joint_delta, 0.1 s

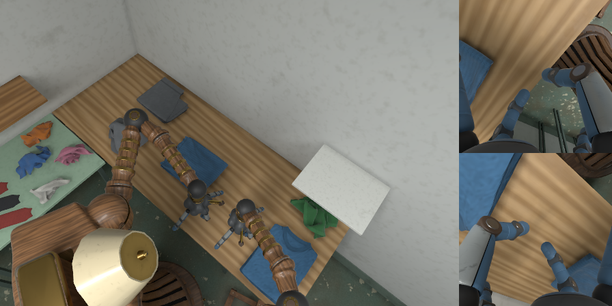R joints 18 108 -104 109 -77 71 164, 569 54 1012, 0 0 -100, -21 98 0, 35, tips 0 -27 179, 146 0 157, 0 27 179, -146 0 157. L joints 63 99 -93 144 -87 82 2, 429 225 1012, 0 0 -100, 21 -98 -1, 36, tips 0 28 179, 146 0 158, 0 -28 179, -144 0 159. Torso joints 314. Base. Camera 244 -260 2520, 28 41 -87, 88 -47 6

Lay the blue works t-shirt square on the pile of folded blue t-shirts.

R498500500501500500503501t500500500i501500500m500501500r500500500 L506500500497500500491501t500500501i500500500m500499500r498500499 B500500500
